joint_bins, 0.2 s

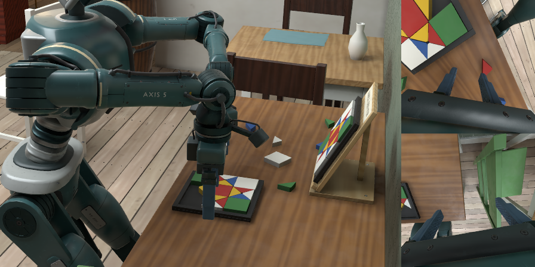R joints -14 112 16 106 110 -85 20, 386 -429 220, 0 0 -100, 0 -100 0, 110. L joints 86 37 -97 119 -99 82 -61, 369 103 66, 1 -1 -100, -58 81 -2, 47. Torso joints 362. Base. Camera 449 -1470 818, -7 91 -41, 100 9 2

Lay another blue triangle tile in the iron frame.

128 128 128 128 128 128 128 255 127 165 128 141 125 128 147 108 128 128 128 128
